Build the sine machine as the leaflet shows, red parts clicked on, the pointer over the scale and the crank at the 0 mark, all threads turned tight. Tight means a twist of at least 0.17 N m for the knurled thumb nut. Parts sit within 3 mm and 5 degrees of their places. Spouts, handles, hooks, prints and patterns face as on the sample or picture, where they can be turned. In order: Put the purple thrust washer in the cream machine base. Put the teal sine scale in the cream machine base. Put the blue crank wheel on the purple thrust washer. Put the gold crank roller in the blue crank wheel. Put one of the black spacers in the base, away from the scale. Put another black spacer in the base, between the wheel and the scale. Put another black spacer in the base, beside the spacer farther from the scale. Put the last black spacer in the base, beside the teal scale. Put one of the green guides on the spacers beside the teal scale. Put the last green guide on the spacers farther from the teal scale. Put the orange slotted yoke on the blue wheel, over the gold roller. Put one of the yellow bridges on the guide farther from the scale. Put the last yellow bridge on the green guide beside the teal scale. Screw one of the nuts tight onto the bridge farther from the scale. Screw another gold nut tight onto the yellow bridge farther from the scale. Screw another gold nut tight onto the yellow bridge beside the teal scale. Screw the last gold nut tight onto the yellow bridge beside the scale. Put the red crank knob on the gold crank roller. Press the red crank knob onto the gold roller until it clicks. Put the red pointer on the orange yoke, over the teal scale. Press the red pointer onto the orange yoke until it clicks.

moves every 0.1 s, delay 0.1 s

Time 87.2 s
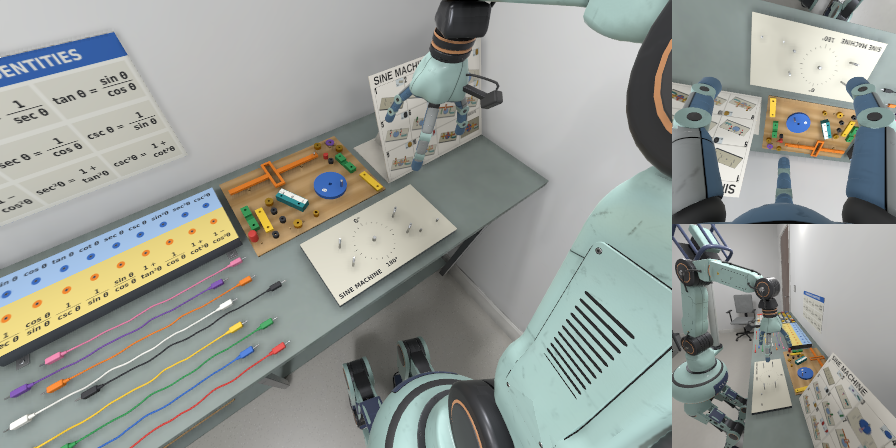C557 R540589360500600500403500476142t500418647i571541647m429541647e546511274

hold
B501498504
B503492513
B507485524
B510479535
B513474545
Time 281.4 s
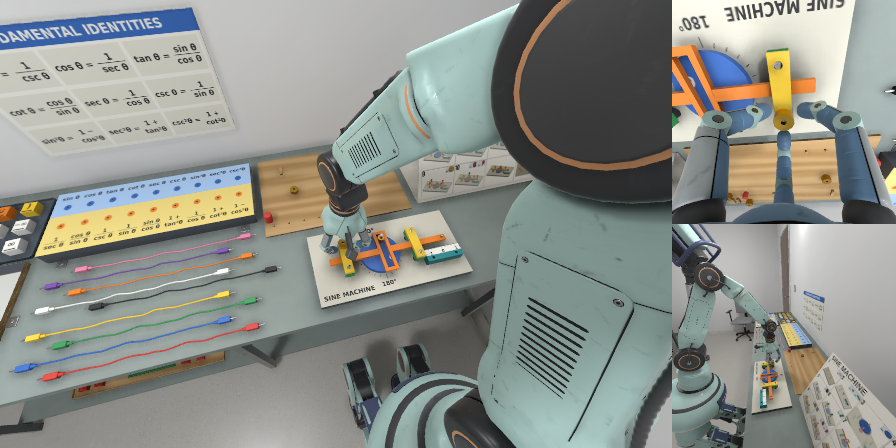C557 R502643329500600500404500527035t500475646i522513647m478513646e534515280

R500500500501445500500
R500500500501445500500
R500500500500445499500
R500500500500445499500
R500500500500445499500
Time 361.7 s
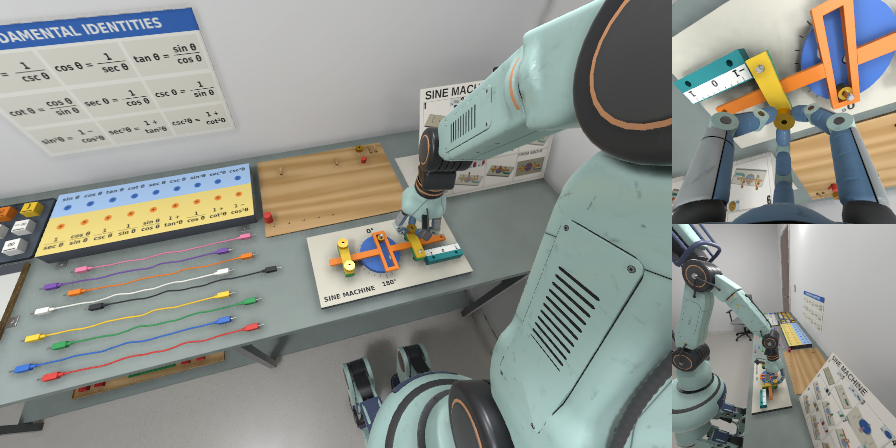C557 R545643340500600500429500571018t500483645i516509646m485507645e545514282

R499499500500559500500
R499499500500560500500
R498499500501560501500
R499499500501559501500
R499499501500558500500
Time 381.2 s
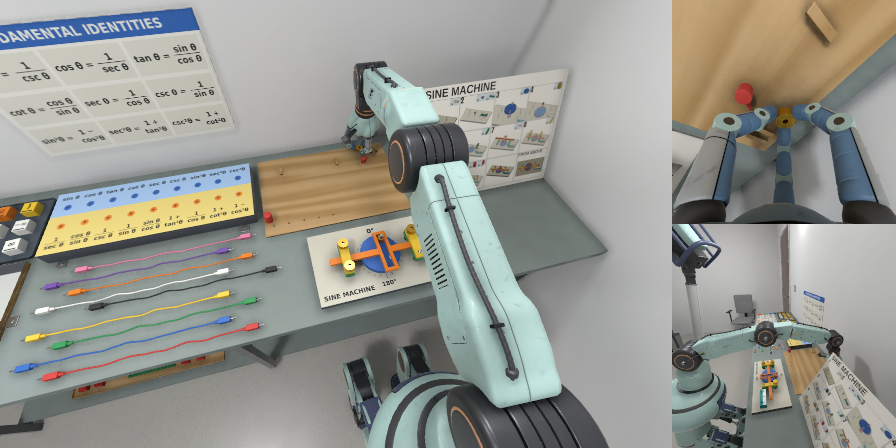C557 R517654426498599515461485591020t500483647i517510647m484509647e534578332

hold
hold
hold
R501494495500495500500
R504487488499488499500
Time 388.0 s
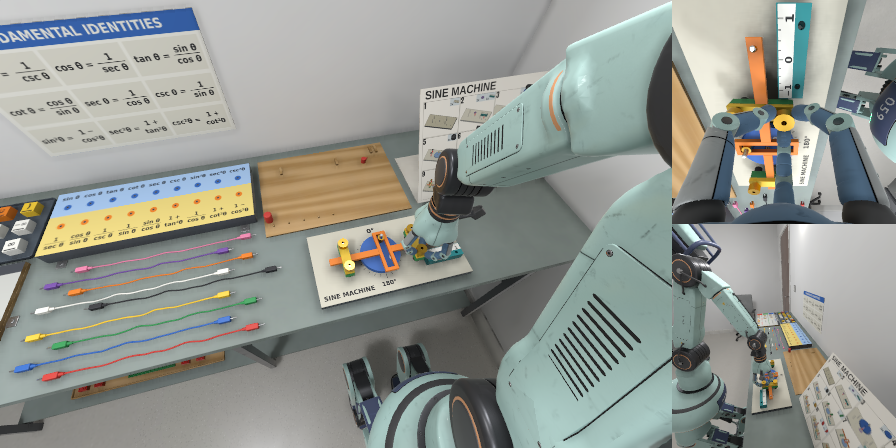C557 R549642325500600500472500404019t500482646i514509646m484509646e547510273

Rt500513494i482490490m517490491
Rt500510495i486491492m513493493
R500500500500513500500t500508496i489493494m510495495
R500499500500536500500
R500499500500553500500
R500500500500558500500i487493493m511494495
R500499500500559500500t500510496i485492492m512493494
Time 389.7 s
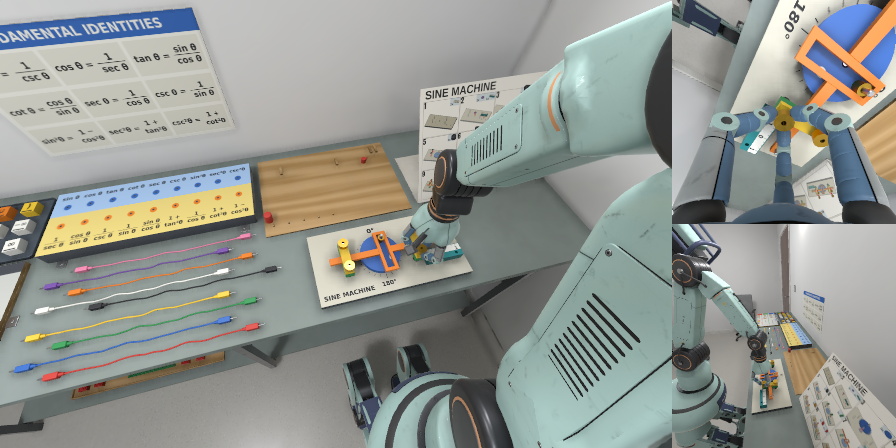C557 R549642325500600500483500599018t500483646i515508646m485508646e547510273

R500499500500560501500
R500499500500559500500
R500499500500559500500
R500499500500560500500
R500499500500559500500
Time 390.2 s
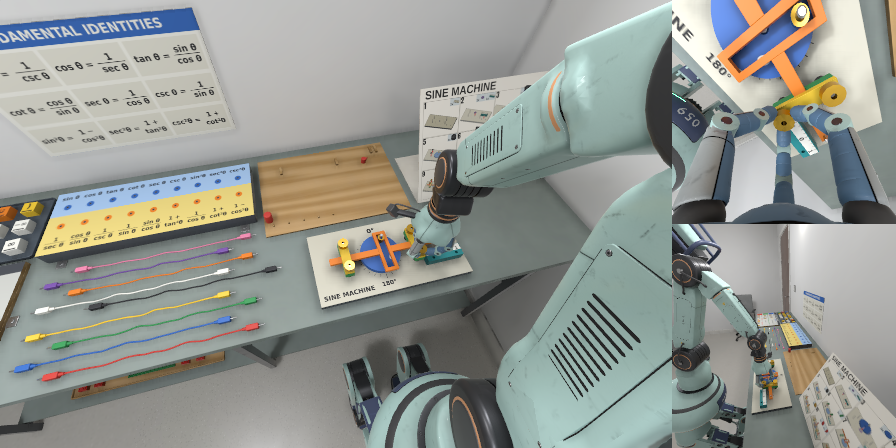C557 R549642325500600500581500558018t500483646i515508646m485508646e547510273

R500499500500559500500
R500499500500559500500
R500499500500560500500
R500499500501559500500
R500499500501558500500
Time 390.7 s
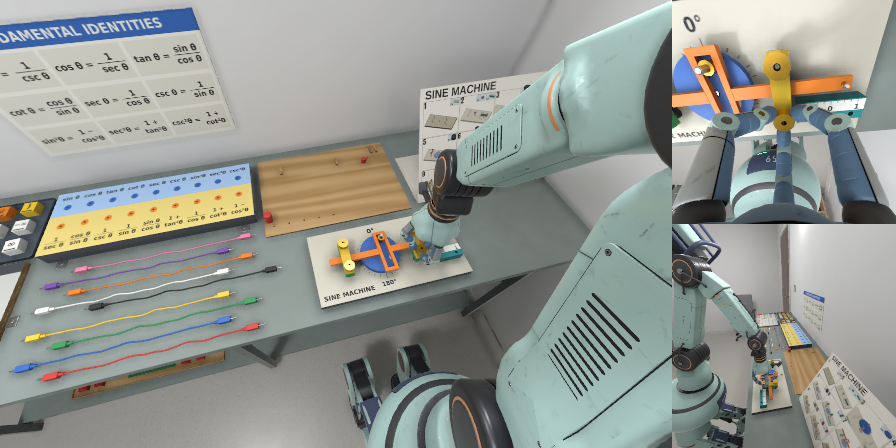C557 R549643325500600500588500452018t500483646i515508646m485508646e547510273

R500499500500558501500
R500499500500548501500t500506498i491495496m507496497
R500499500500530500500t500501500i499500500m500500501
R500499500500514500500t500498500i502501500m498501500
Rt500496500i503502500m497502500
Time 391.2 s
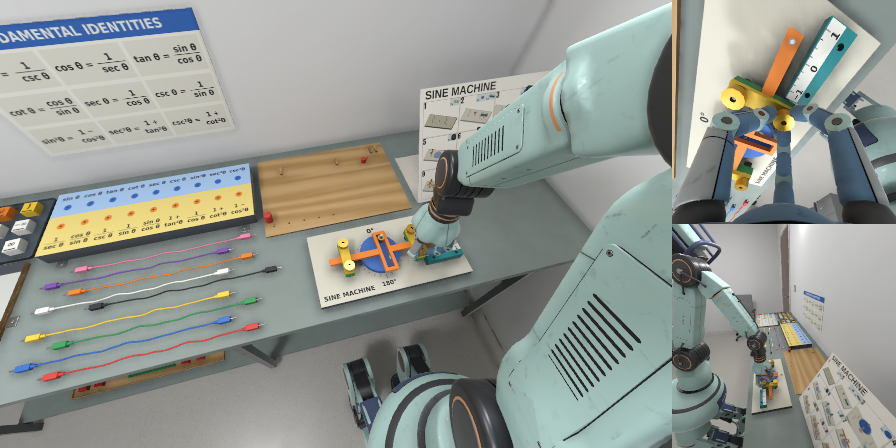C557 R549642325500600500515500401021t500482646i516509647m484509646e547510272

Rt500494499i506504499m495503499
Rt500494500i506504500m495503500
Ri504503500m497502500
hold
hold
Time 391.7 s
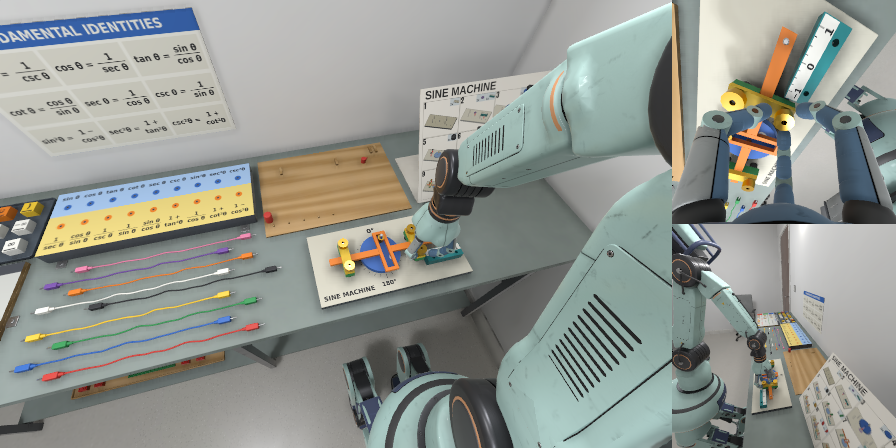C557 R549642325500600500513500401034t500475646i522513647m478512646e547510272

hold
R500501500
Rm499500501
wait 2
R500500500500477500500
R500500500500454499500
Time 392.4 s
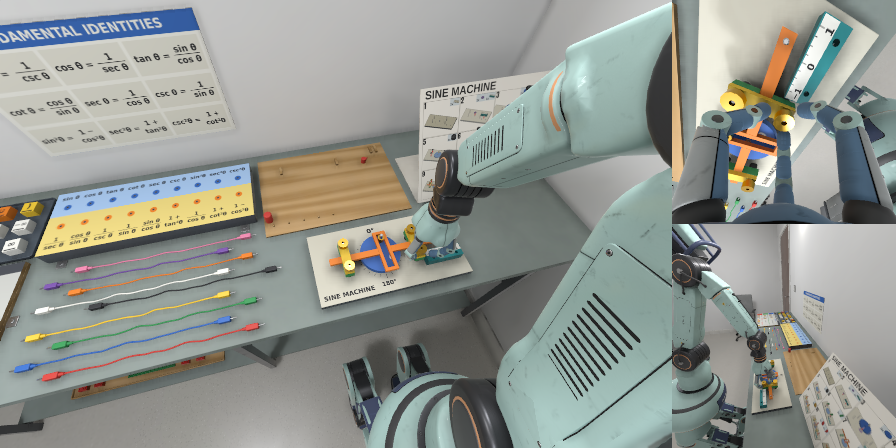C557 R549643325500600500517500401035t500474646i522513647m477513647e547510273

R500500500500445499500
R500500500500445500500
R500500500500445500500
R500500500500445500500
R500500500500445500500
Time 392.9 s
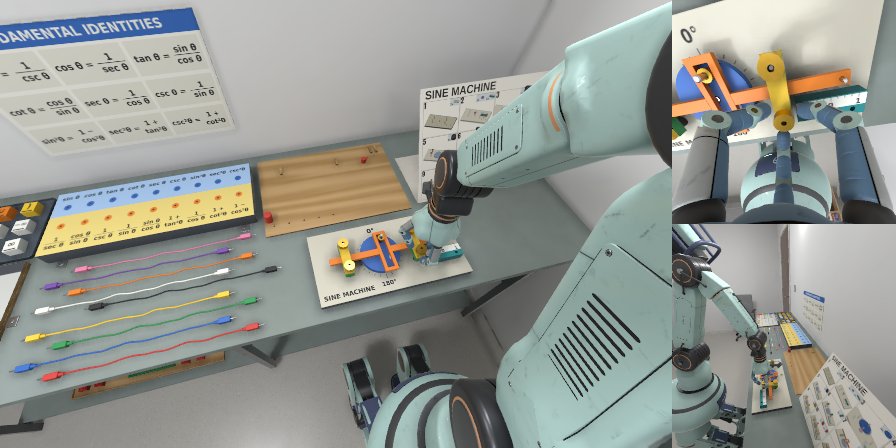C557 R549643325500600500593500463035t500474646i522513647m477513647e547510273

R500500500500445500500
R500500500500445500500
R500500500500445500500
R500500500500444500500
R500500500500445499500
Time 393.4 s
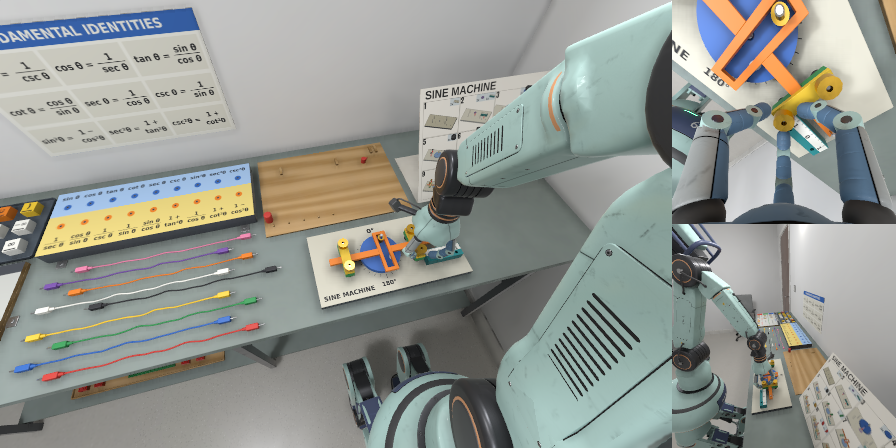C557 R549643325500600500578500562035t500474646i522513647m477513647e547510273

R500500501500446499500
R500500500500445500500
R500500500500445500500
R500500500500444500500
R500500500500445500500
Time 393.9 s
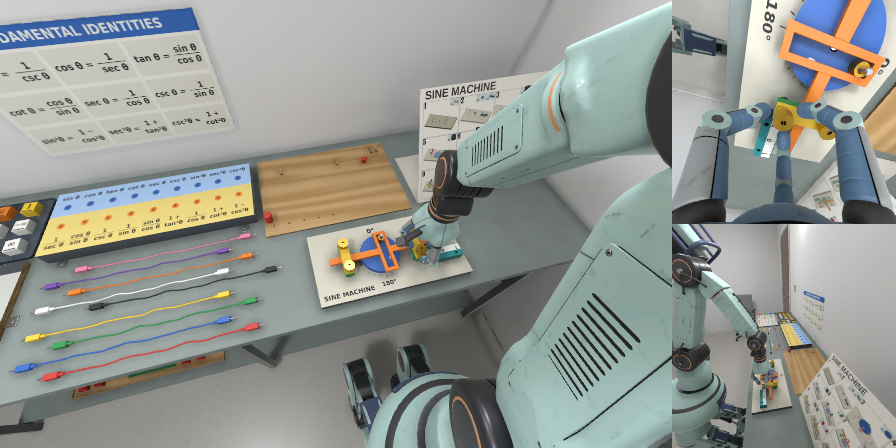C557 R549643325500600500487500599035t500474646i522513647m477513647e547510273

R500500500500445500500
R500500500500445499500
R500500500500445499500
R500500500500445500500
R500500500500444500500
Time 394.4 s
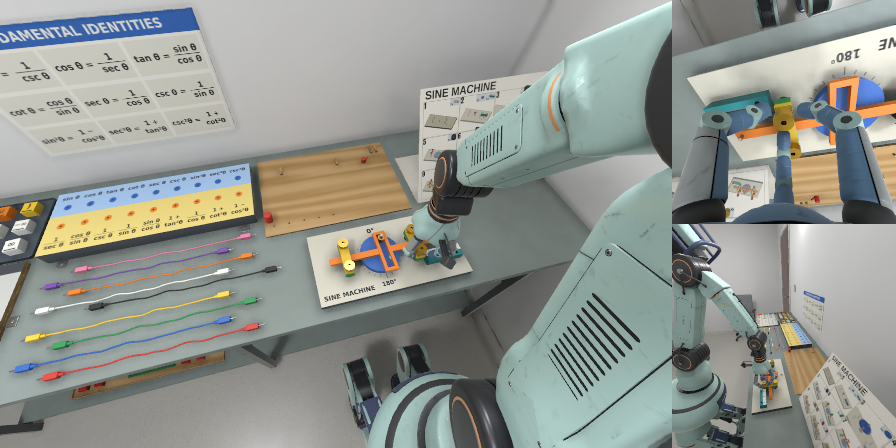C557 R549643325500600500408500538035t500474646i522513647m477513647e547510273

R500500500500445500500
R500500500500444499500
R500500500500445499500
R500500500500445500500t500505501i496497500m505498500
R500500500500445500500t500509501
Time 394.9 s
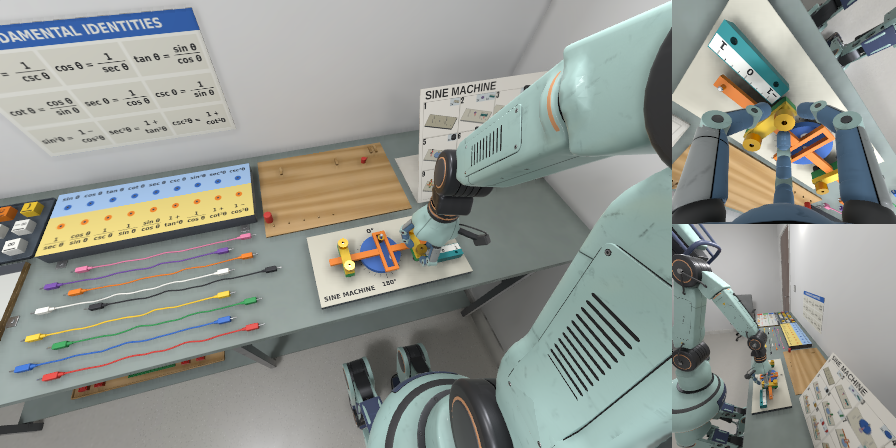C557 R549643325500600500420500439035t500475646i522513647m477512647e547510273

R500500500500448500500t500504500i496497500m505497499
R500500500500465500500t500505500i496498500m505497500
R500500500500484500500t500502499i499500499m501499499
R500500500500495500500t500506498i495497498m505497498
Rt500509496i491494495m509495495
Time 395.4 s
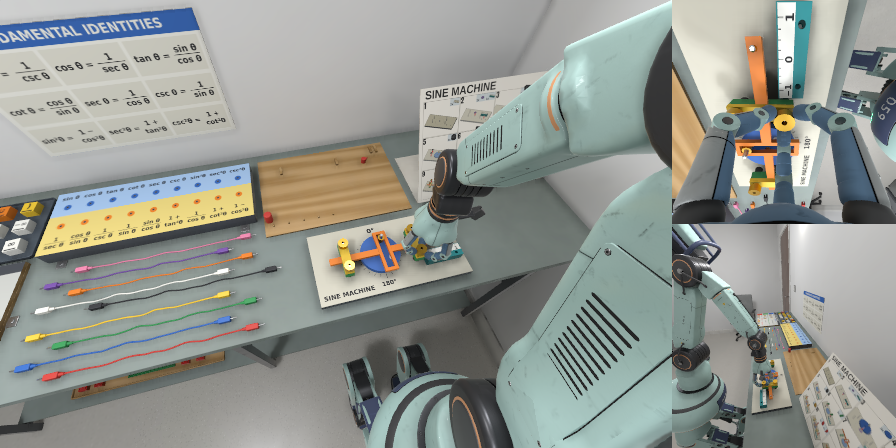C557 R549643325500600500473500404022t500482647i517510646m483509647e547510273

Ri490494495m510495495
Rt500509496i489493495m510494495
R500499500500504500500m510494495
R500499500500525500500
R500499500500547500500
R500499500500557500500t500510496i488494494m511493495
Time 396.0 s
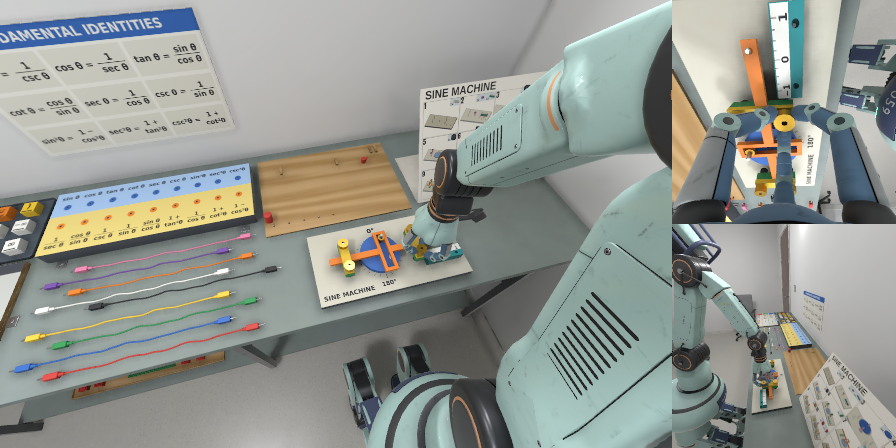C557 R549643325500600500458500409019t500483646i516509646m485509646e547510273

R500499500500559500500t500511495i487493493m512492494
R500499500500560500500t500512494i485492492m514491492
R500500500500559500500t500513494
R500500500500559500500
R500499500500559500500i485492491m513491492
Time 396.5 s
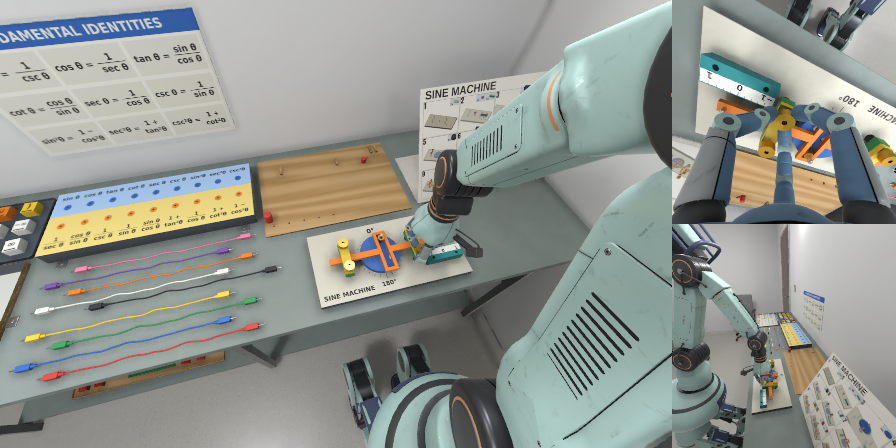C557 R549643325500600500400500507019t500484646i516509646m486509646e547510273

R499499500500560500500
R499499500500560501500
R500499500500559501500
R500499500500559500500
R499499500500559500500
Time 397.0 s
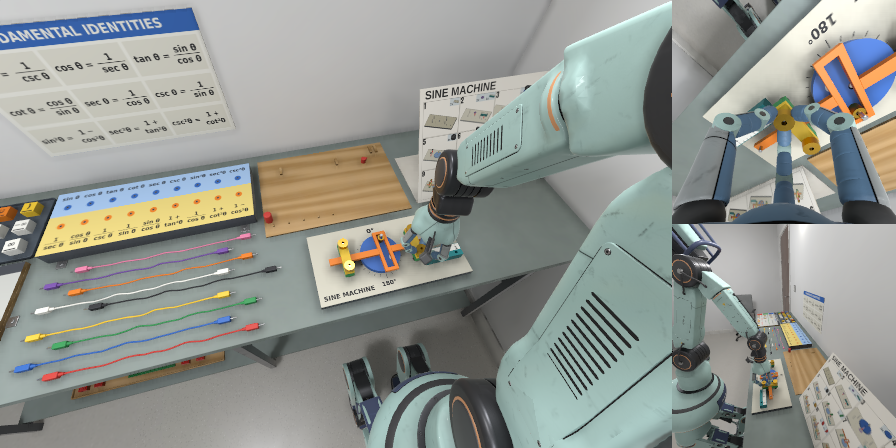C557 R549643325500600500452500588018t500483646i516509646m486509646e547510273

R499499501500558500500
R500499501500559500500
R500499501501560500500
R500499501501560500500
R500499501500560501500
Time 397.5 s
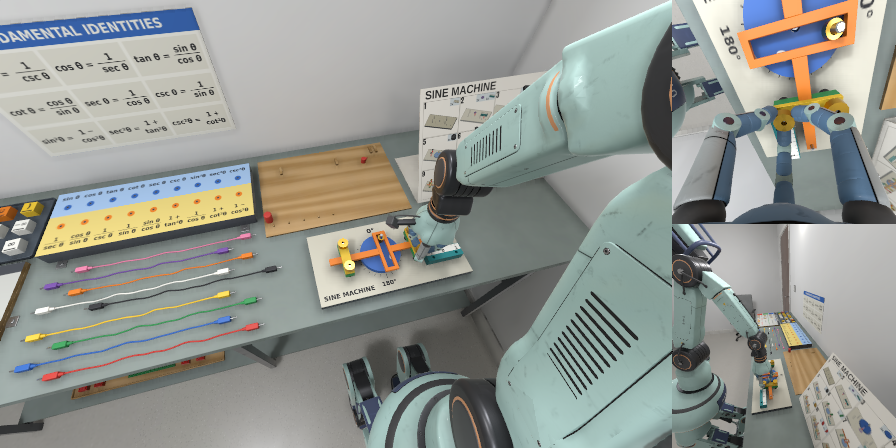C557 R549643325500600500557500582018t500483646i516509645m485509646e547510273

R500499501500559501500
R500499501500559500500
R500499501500559500500t500513493i486493493m513490492
R500499501501560500500
R500499500500559500500
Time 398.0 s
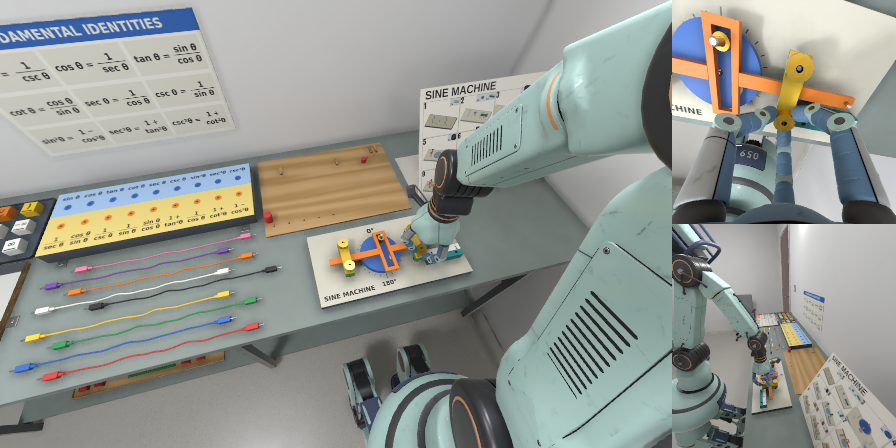C557 R549643325499600500596500473018t500484646i515509645m485509646e547510273

R500499500500559500500
R500499500500560500500
R500498500500556500500t500510495i490493494m511493494
R500499500500539500500t500503498i496498498m504497498
R500499500500520500500t500499500i501501500m499500500
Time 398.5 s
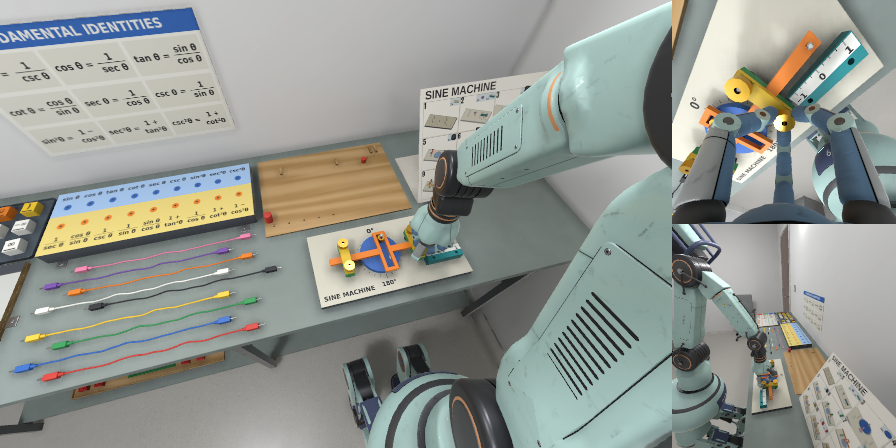C557 R549643325500600500530500405019t500484646i515510646m485509646e547510273

R500499500500508500500t500497500i502502500m497501500
R500499500t500495500i504503500m495502500
Rt500492500i506503500m494503500
Rt500494500i504501500
R500500500500496500500
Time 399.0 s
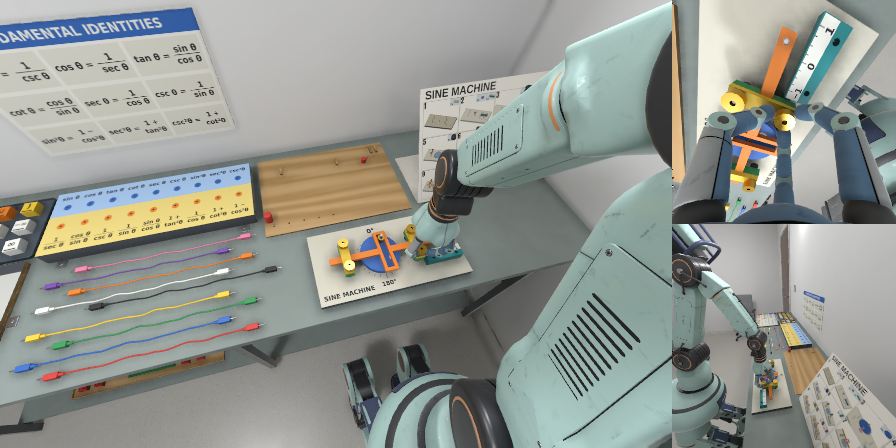C557 R549643325500600500512500401029t500478646i520512646m481511646e547510273

R500500500500477500500
R500500500500457500500
R500500500500447499500
R500500500500445499500
R500500500500444500500i500500501
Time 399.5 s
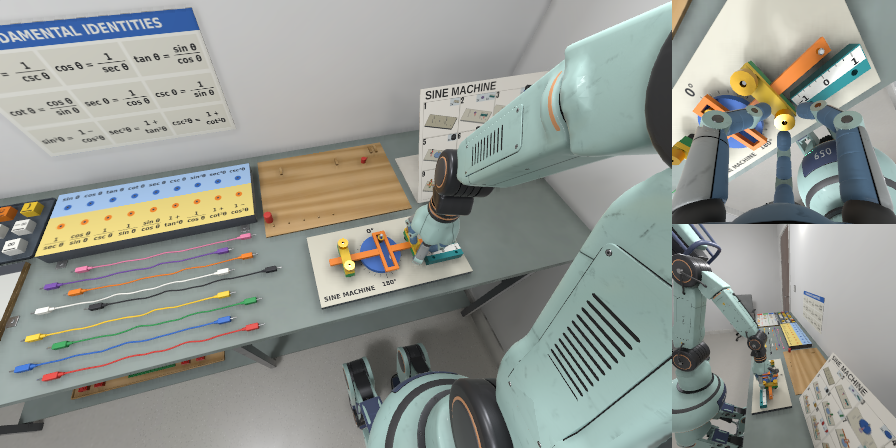C557 R549642325500600500562500421035t500475646i522513646m477513646e547510273

R500500500500445500500
R500500500500445500500
R500500500500445500500
R501500500500445500500
R500500500500444500500
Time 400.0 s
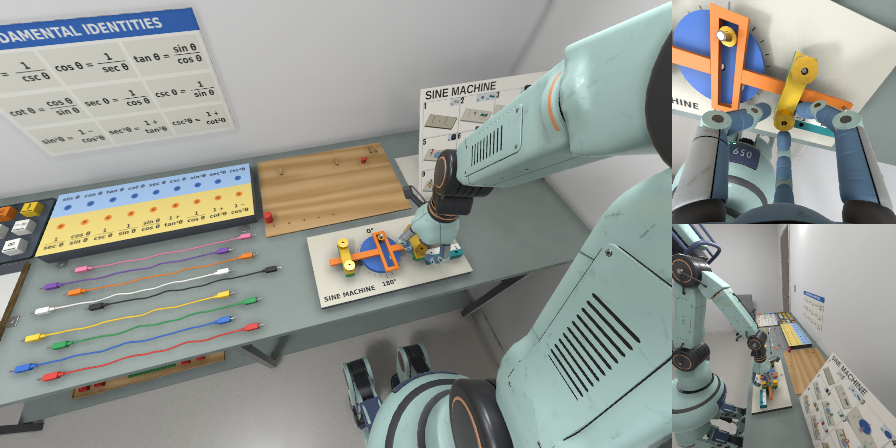C557 R549642325500600500599500514035t500475646i522513647m477513646e547510273

R500500500500445500500
R500500500500445500500
R500501500500445500500
R500501500500445499500
R500500500500445499500
